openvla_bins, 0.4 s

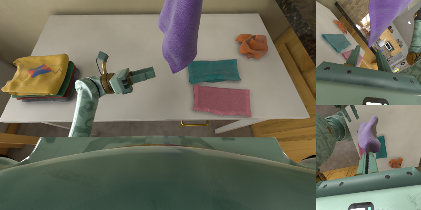R 92 -270 148, 1 37 93, 1 -93 37, 5. L -24 -108 389, 97 -26 -3, 10 49 -86, 44. Base. Head 0 69. Camera 1292, 0 -36 -93

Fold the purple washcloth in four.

128 126 123 128 128 128 0 142 134 129 119 140 115 101 128 128 128 128 128
